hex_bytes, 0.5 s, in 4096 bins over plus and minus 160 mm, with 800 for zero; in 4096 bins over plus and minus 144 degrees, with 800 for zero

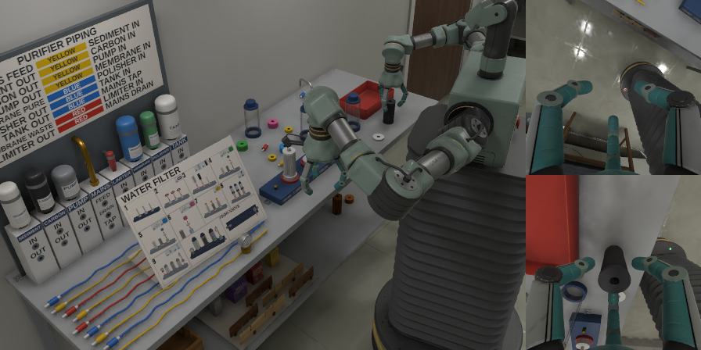R 432 1132 1915, 0 100 0, 46 0 -89, 61, tips 0 -39 146, 34 19 146, -34 19 146. L 96 895 1134, 0 100 0, -22 -1 97, 69, tips 0 43 147, 37 -21 147, -37 -21 147. Base. Camera 2017, -4 60 80, 100 6 0

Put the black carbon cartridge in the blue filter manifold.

8077FF804800800800BFD8008A28007637AB7FB89B7A57FD800800800800800800821800800800800800800800800800800800800
